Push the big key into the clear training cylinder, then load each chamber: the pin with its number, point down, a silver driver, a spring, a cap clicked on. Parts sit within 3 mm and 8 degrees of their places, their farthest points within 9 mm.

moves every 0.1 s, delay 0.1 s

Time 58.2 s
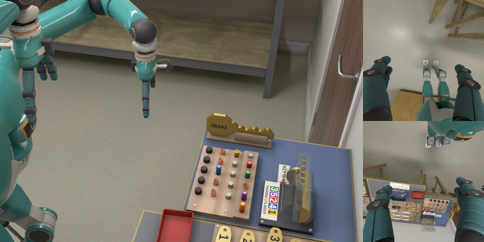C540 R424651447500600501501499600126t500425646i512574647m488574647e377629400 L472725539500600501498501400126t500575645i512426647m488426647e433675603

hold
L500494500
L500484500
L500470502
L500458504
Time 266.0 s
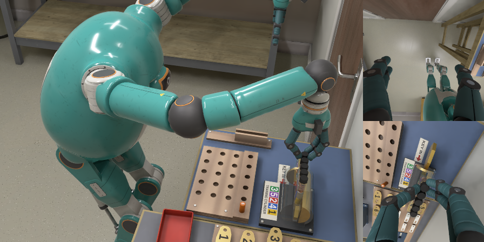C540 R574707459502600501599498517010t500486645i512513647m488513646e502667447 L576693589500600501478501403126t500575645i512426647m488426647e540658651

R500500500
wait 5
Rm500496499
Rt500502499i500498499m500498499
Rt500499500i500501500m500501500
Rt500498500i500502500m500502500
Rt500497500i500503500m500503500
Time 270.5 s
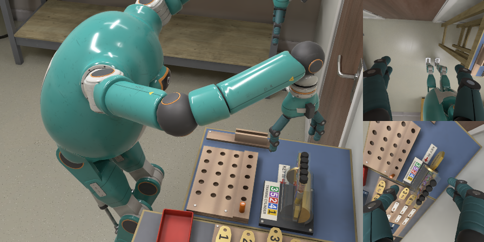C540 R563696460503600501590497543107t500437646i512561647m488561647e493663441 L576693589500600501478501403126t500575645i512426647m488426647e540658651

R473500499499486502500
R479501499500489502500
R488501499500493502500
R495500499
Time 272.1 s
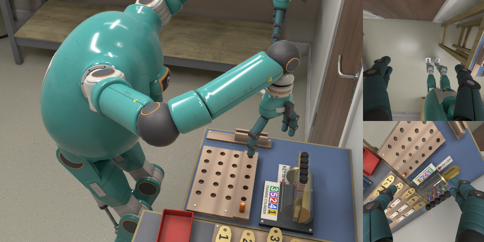C540 R552696459500600500580500560110t500436645i512563647m488563647e486663436 L576693589500600501478501403126t500575645i512426647m488426647e540658651

done
